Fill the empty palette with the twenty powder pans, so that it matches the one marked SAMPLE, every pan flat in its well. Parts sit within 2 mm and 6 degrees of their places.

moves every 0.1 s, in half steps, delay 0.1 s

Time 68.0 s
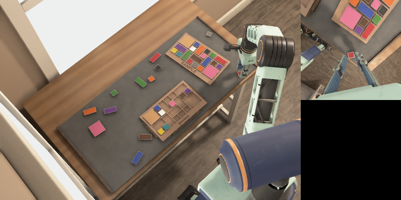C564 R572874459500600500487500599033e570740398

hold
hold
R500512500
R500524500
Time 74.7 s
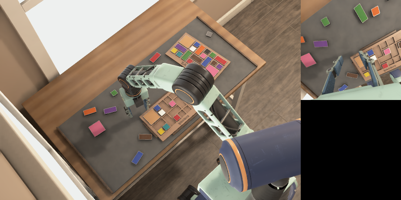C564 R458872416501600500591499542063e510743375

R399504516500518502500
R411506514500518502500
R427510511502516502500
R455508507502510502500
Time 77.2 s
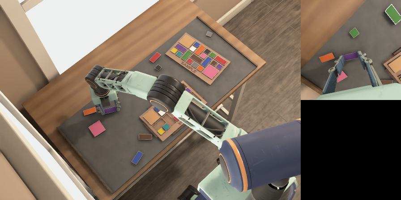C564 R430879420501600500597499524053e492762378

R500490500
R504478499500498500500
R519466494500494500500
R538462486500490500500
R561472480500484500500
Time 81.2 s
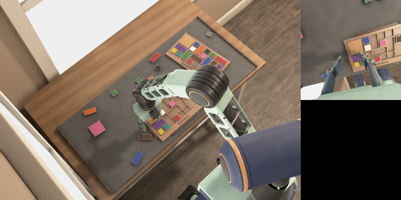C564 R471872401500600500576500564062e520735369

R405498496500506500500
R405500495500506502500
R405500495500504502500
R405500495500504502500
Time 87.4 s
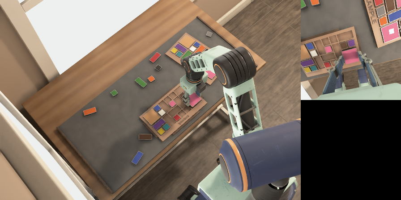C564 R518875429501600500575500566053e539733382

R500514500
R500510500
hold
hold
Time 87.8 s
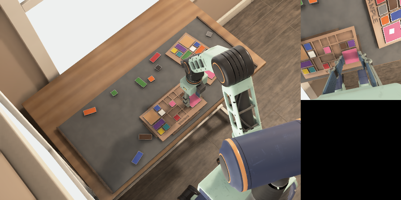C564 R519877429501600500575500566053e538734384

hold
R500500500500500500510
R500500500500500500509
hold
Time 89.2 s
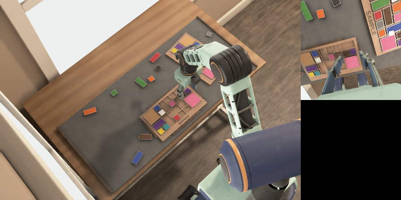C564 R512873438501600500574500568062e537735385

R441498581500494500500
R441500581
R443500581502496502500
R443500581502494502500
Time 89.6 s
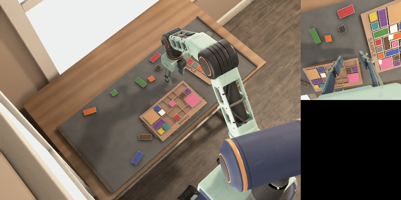C564 R499872455501600499571500570062e530743395

R443500581502494502500
R442502579502494502500
R442502579502494502500
R449506571
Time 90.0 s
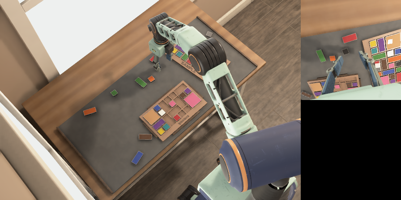C564 R487873473501600499568500574062e524756405

R459508559502496502500
R473508536
R487506517
hold
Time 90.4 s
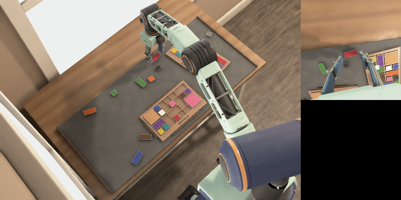C564 R479874484501600500566500575062e519769413

hold
hold
R500512500
R500524500
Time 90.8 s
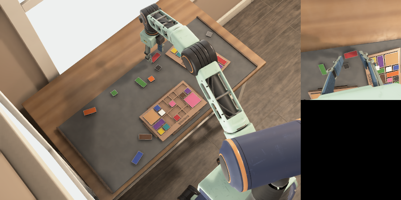C564 R479875484500600500566500575062e519770413

R500524500
R500514500
R500506500
hold
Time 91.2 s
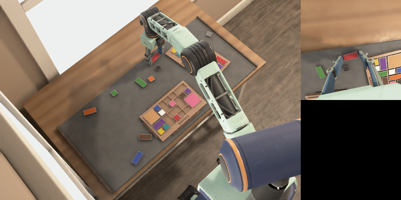C564 R479879484500600500566500575062e518772414

hold
R500500500500500500487
hold
hold
hold
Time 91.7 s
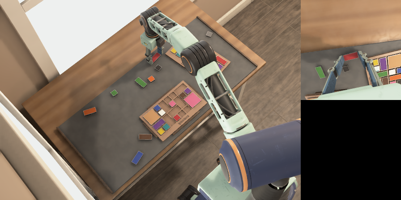C564 R479879484500600500566500575054e518772414

hold
R500500500500500500494
hold
hold
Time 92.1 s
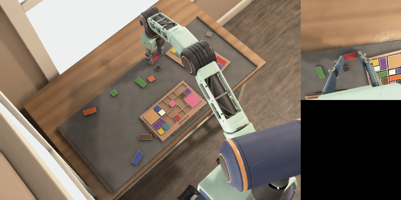C564 R479879484500600500566500575053e518772414

R500490500
R504478497
R513468481
R525464462500502500500
R539470441500506498500
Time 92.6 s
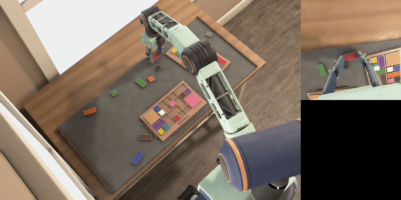C564 R480875482500600500566500575053e519768412

R552484422498508498500
R556494413498508498500
R560498411498508498500
R558504411498506498500
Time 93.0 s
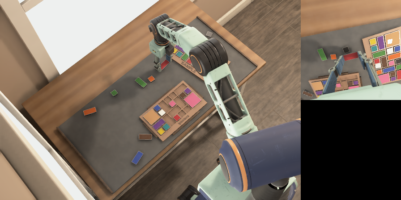C564 R490871467500600501570499572053e525751402

R558508413498506500500
R552512422498508500500
R542516436498506498500
R527516462498504498500
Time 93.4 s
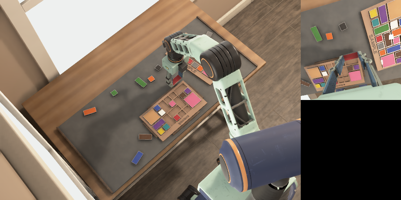C564 R502872448499600501574500568053e532740392

R511512484
R503506495
hold
R500500500
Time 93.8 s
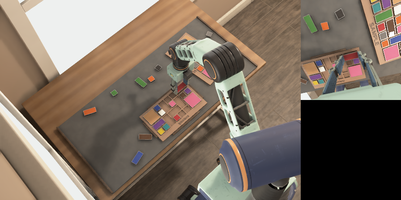C564 R506875443500600500575500566053e533739390

hold
hold
R500508500
R500514500
R500514500
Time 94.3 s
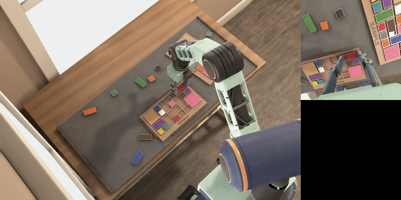C564 R506876443500600500575500566053e532739390

R500510500
hold
hold
hold
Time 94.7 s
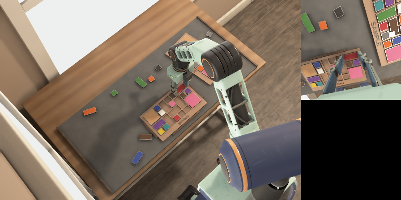C564 R506878443500600500575500566053e532740392

R500500500500500500510
R500500500500500500509
hold
hold
hold
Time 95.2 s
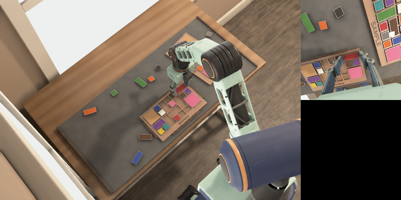C564 R506878443500600500575500566062e532740392

hold
R500494500
R496486503500500500470
R487478517500498500500
R472476532500494500500
R455484552500490500500
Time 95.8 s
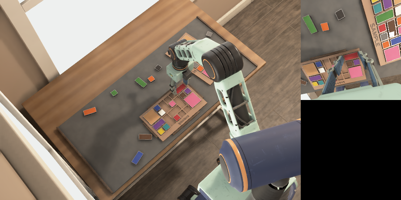C564 R505875444500600500574500567055e532740391

R440492567500486500500
R434498576500486500500
R434502576500486500500
R442506567502486500500
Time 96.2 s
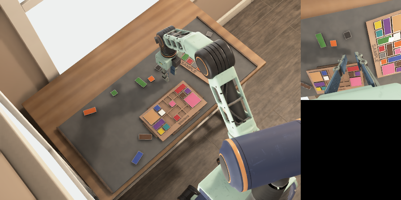C564 R493872458500600500568500573032e527747398

R452508555502488502500
R470508535
R487506519502496502500
hold
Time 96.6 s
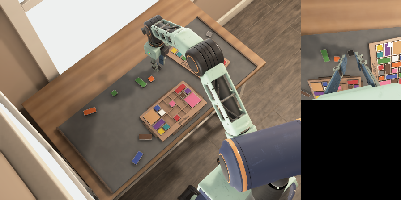C564 R483874470501600499562500579032e521758406

R498502500
hold
R500500500
R500500500
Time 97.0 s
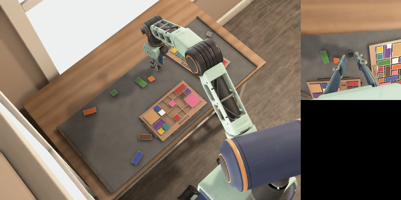C564 R482875470500600500561500579032e521758406

R500512500
R500524500
R500524500
R500514500
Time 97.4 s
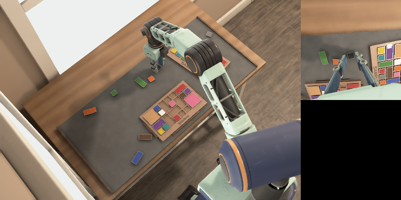C564 R482878470500600500561500579032e521759407

hold
R500502500
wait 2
R500500500500500500487
hold
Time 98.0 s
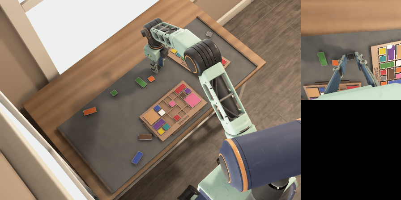C564 R482879470500600500561500579032e520760407

hold
hold
hold
hold
R500500500500500500494
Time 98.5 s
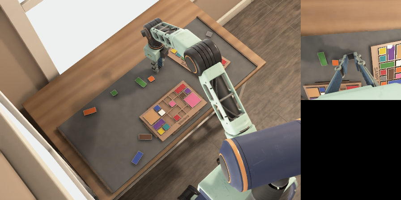C564 R482879470500600500561500579024e520760407

hold
hold
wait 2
R502490500
R501478496
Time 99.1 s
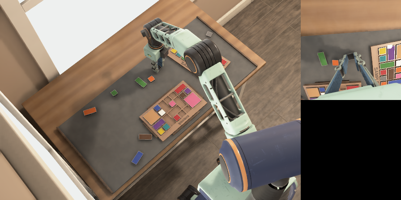C564 R482879470500600500561500579023e520760407

R505466483500504500500
R509464464498506498500
R515472442498508498500
R518486425500510500500
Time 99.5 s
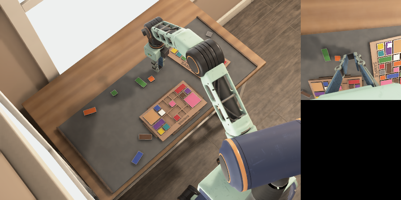C564 R483873466500600500563500578023e522755403

R520494414500510500500
R522498414498510498500
R522504416498512498500
R520508416498512498500
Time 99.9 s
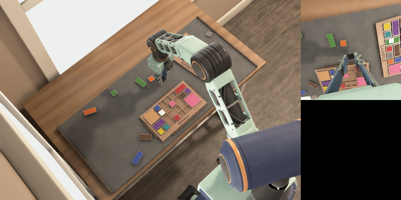C564 R487871449500600501568500573023e525744392

R518512425500510500500
R515516440500508500500
R511514461498506498500
R505512483
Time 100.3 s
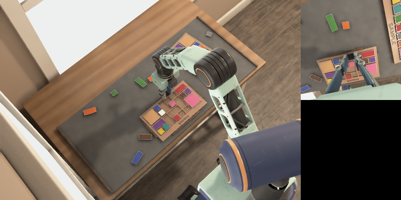C564 R491873433500600501574499567023e527738384

R501506496
hold
R500500500
hold
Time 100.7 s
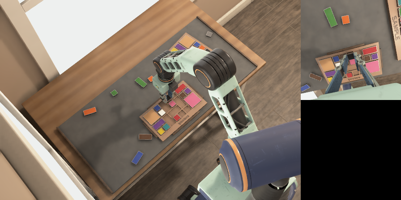C564 R492875430501600500575500566023e526738384

R500502500
R500508500
R500514500
R500514500
R500508500500500502500
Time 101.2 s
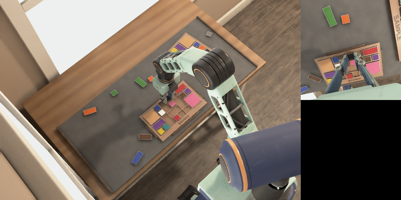C564 R492877430501600500575500566023e525739385

R500504500
hold
hold
R500500500500500500510
R500500500500500500509
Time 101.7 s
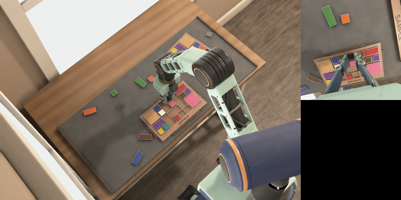C564 R492878430500600500575500566023e525739386

hold
hold
hold
hold
R498492500
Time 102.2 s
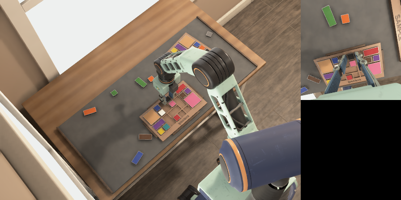C564 R492878430500600500575500566033e525739386

R496484503
R482478512500498500500
R466476525500496500500
R445482542500496498500
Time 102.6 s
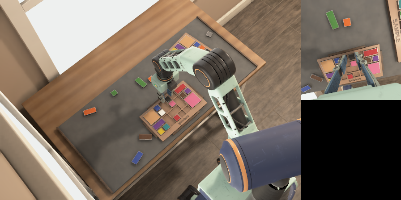C564 R489874432500600500574500567033e526739385

R427490555500494500500
R418500561500492500500
R422504558500494500500
R429506553502494502500
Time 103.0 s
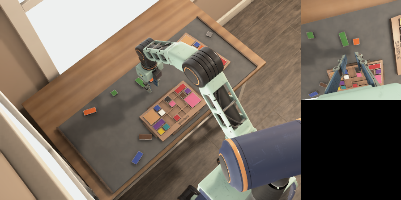C564 R474872444501600499571500570033e519746390

R442510544502494502500
R463508528
R482508514500498502500
hold
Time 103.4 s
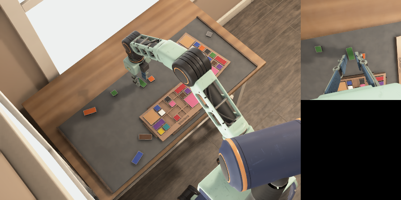C564 R463874452501600500569500573033e512756397

hold
hold
R500512500
R500524500
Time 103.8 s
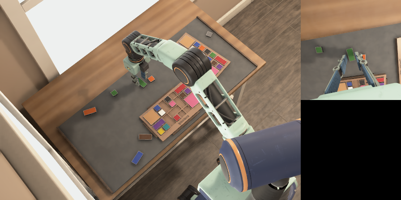C564 R463875453500600500568500573033e512756397

R500524500
R500514500
R500506500
hold
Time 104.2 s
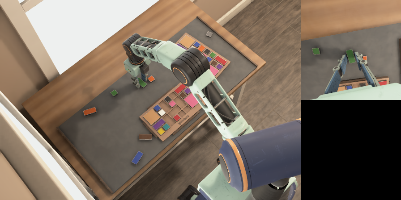C564 R463879453500600500568500573033e511758398

hold
R500500500500500500487
hold
hold
